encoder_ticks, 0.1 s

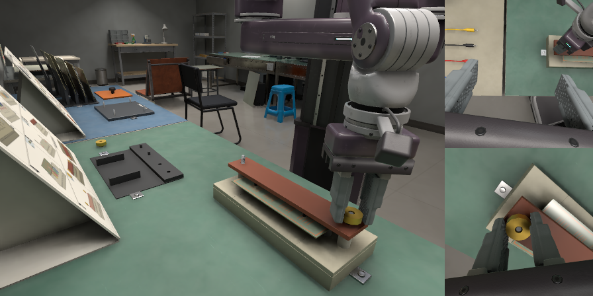R joints -48 62 22 59 1 36 -165, 386 183 95, 0 1 -100, 55 -84 -1, 29. L joints 63 -7 36 117 54 45 50, 301 379 352, 53 -23 -82, -40 -92 0, 94. Torso joints 888. Base. Camera 749 232 324, -73 -56 -39, -62 79 2
1496,2758,2298,2719,2055,2460,170,29,2765,1973,2452,3385,2663,2565,2618,94,888,0,0,2048

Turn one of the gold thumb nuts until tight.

1497,2759,2298,2718,2054,2462,238,23,2764,1972,2452,3386,2664,2565,2618,94,888,0,0,2048
